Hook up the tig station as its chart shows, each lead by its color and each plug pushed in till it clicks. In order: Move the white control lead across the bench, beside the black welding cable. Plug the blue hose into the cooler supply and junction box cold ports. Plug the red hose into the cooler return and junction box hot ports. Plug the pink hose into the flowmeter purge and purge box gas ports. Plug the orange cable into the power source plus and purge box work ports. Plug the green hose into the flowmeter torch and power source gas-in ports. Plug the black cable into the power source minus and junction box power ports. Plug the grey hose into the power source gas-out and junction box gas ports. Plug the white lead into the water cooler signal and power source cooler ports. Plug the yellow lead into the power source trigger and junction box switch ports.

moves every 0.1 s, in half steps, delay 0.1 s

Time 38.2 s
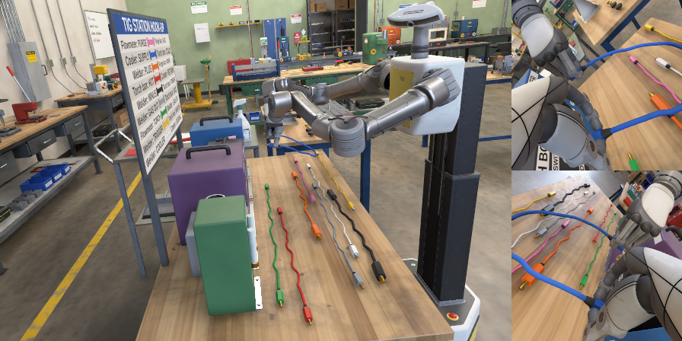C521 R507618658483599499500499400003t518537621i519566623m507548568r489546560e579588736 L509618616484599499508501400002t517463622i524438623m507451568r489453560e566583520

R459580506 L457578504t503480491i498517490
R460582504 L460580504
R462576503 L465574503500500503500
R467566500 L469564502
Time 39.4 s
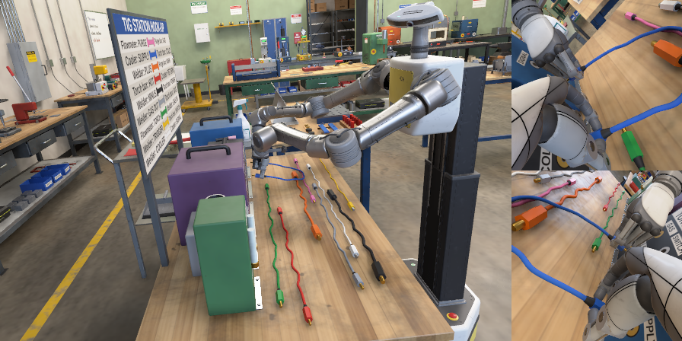C521 R491649660483599499500499400003t518537621i519566623m507548568r489546560e576600724 L493648617483599499508501400002t517463622i522437623m507451568r489453560e566595533

hold
Lt505481492i501518490
Lt505481492
R503496500 Lt505481492i502517491
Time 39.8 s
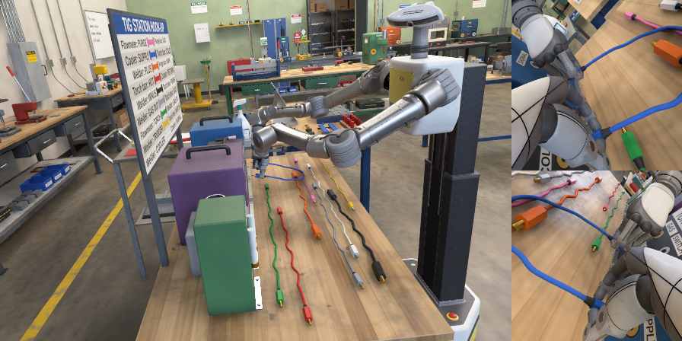C521 R491648660483599499500499400003t518537621i519566623m507548568r489546560e576600724 L493648617483599499508501400003t517463622i519437623m507451568r489453560e566595533

L503496500t505480492
Lt505480492
Lt505480492
Lt505480492
Rt504517493 Lt505480492
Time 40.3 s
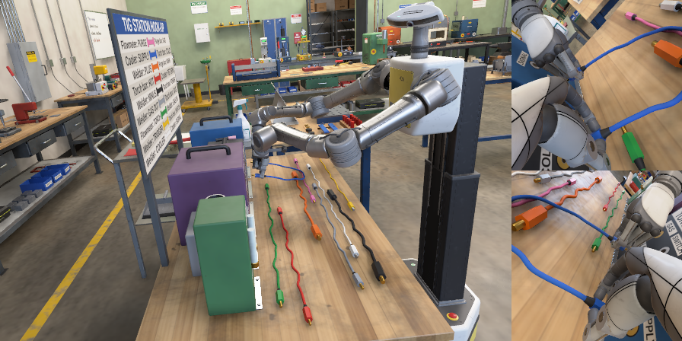C521 R491648660483599499500499400003t518537621i519566623m507548568r489546560e576600724 L493648617483599499508501400003t517463622i519437623m507451568r489453560e566595533

Lt505480492
R499496499 L500498497t505480492
R490496498500502500500t505517493 L493498496t505480492
R486498497500504500500t505517493 L487496495500498500500t505480492i503517490
R483498497t505517493 L485496495t505480492
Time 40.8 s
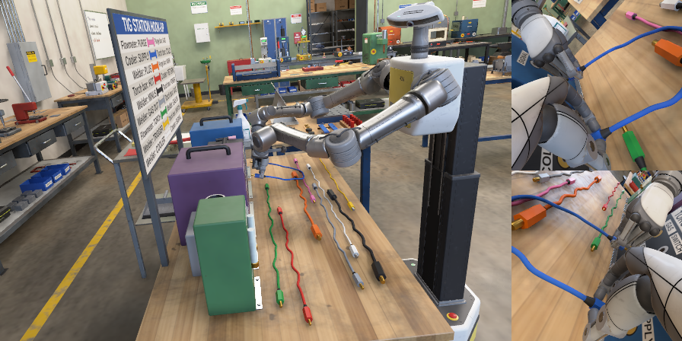C521 R490648660483599499499499400003t518537621i519566623m507548568r489546560e574599722 L492648617483599499508501400003t517463622i520437623m507451568r489453560e565594534

R486496497t505517493 L486498497t505481492i501518490
R489496497t505517493 L487498498t505481492i497518489
R492496497t505517493 L492496497t506481492
R493492498t505517493 L496492498t506480492i501517491
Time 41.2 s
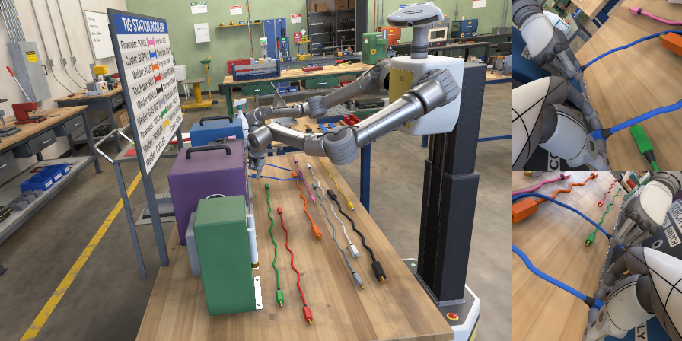C521 R487648660483599499498499400003t518537621i519566623m507548568r489546560e573599720 L489648617483599499509501400003t517463622i521437623m507451568r489453560e565593537

R496488498t505517493 L499488499t506480492
R496486498500502503500t505517493 L499488499t506481492i500518490
R493490498498502504500t505517493 L497492497501500501500t507481492i498519489
R492494500500500506500t505517494i502483492 L496494498501500504500t507481492
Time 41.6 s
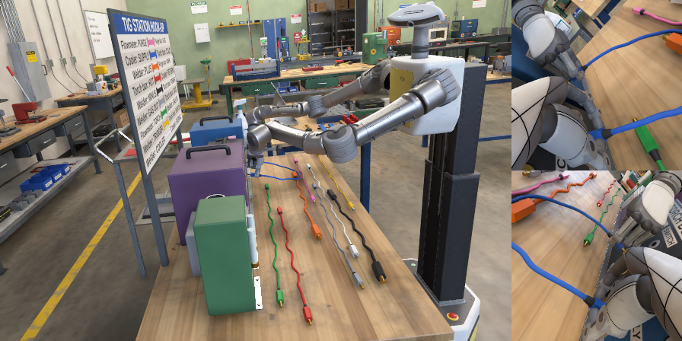C521 R486647660483598499498499400002t518538621i520565623m507548568r489546560e572598720 L488646617483599499509501400002t517463622i524438623m507451568r489453560e564592537

R492494500t505517494 Lt507480492i501517491
Rt505517493i502485493 Lt507480492i503516492
Rt505517493 Lt507480492i503516491
Rt505517493 Lt507480492i502517491
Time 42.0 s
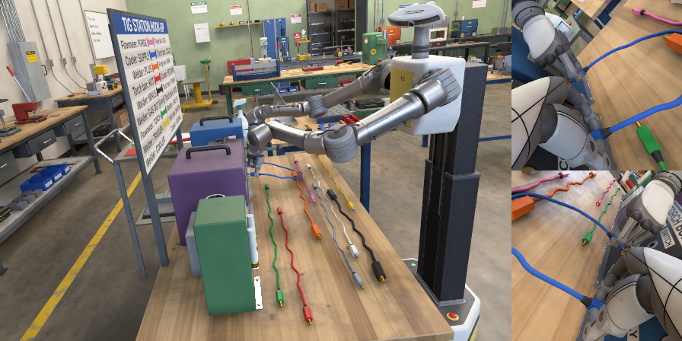C521 R486647660481598499498499400002t518538622i519564623m507548568r489546560e572598720 L488646617481598500508501400003t517463622i519437623m507451568r489453560e564593537

Rt505517493 Lt507480492i503517491
Rt505517493 Lt507480492
Rt505517493 Lt507481492i499519489
Rt505517493 Lt507481492i494519487
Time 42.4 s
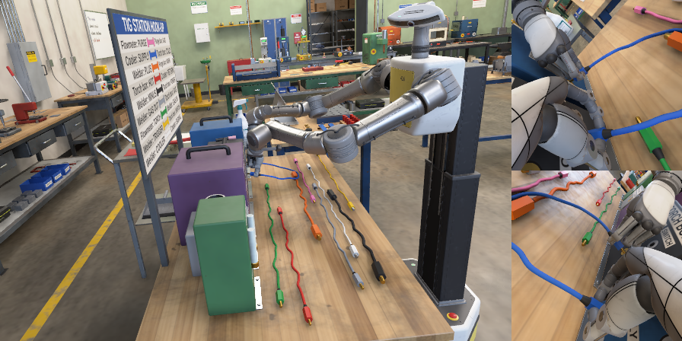C521 R485647660481598499498499400002t518539622i519564623m507548568r489546560e572598720 L487646617481598500509501400001t518462622i529439623m507451568r489453560e564592537

Rt505517493 Lt508481492i497520488
Rt505517493i503484492 Lt508481492i501518490
Rt505517493 Lt508481492i502517491
Rt505517492 Lt508481492
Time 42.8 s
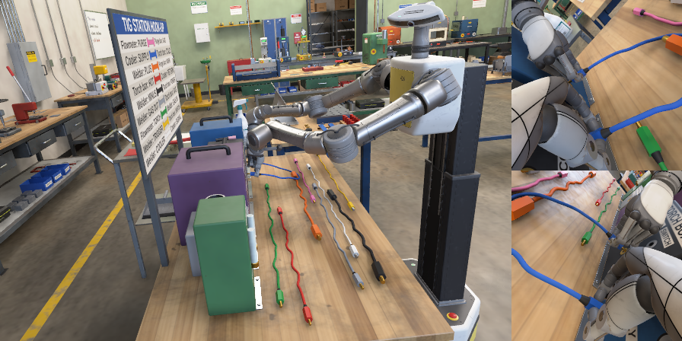C521 R485646660480598499498499400001t518539622i519564623m507548568r489546560e572598720 L488646618481598500508501400002t517463622i519437623m507451568r489453560e564593537

Rt505517492 Lt508481492i500519489
Rt505517492 Lt508481492i493520487
Rt505517492 Lt509482492i496520487
Rt505517492 Lt509481492i500518489
